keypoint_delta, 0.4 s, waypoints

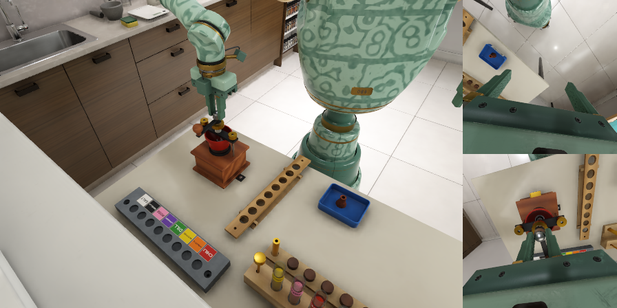R -57 442 618, 0 100 0, 78 0 -63, 23. L 520 346 493, 1 100 0, 99 -1 -13, 110. Base. Camera 654, -3 70 72, 100 4 0

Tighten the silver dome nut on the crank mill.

R500503500531500493468501506 L500499499498502501498500501 B500500500
